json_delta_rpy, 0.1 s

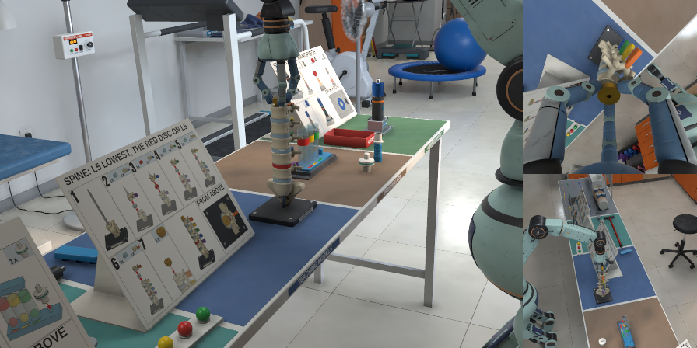R 521 -58 287, 0 0 -100, -99 -11 0, 26, tips 0 -22 146, 17 10 146, -19 10 147. Base. Camera -124 1202 590, 46 -83 -32, -88 -47 -5

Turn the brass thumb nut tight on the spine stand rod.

{"arm": {"grip": 0.20, "thumb": {"thumb_x": 0.0, "thumb_y": -3.2, "thumb_z": 0.6}, "index": {"index_x": 2.8, "index_y": 2.0, "index_z": 0.7}, "middle": {"middle_x": -3.7, "middle_y": 2.1, "middle_z": 0.7}}}
